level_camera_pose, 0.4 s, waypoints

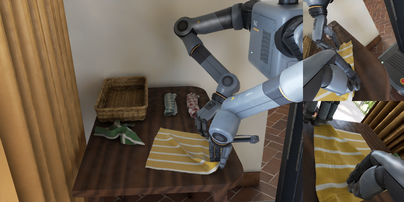R 199 617 1063, -1 100 0, -90 -1 -44, 0, tips 16 40 123, 24 51 124, 6 50 125, -13 51 121. L 212 611 861, 0 100 0, -8 0 -100, 0, tips 16 -41 124, 24 -49 124, 6 -53 126, -13 -48 121. Base. Camera 648, -2 40 92, 100 4 0
R550654516499600500410499456000t500500500i500500500m500500500r500500500 L553653465500600500492500400000t500500500i500500500m500500500r500500500 B500500500

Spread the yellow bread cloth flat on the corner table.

R550657516499600500410499456000t502503500i500498499 L553654465500600500490500400000t503477491i499512494m500510495
